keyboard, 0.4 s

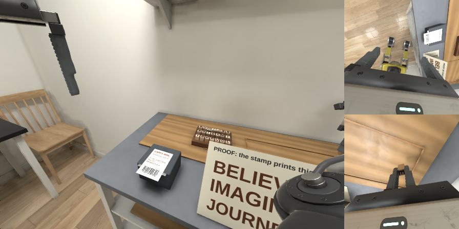R 628 304 348, 1 100 0, 99 -1 15, 17. L -191 40 141, 0 100 0, 78 0 62, 110. Base. Camera 396, 0 43 90, 100 0 0

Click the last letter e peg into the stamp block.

R> a91 r6 w41 e25 x8
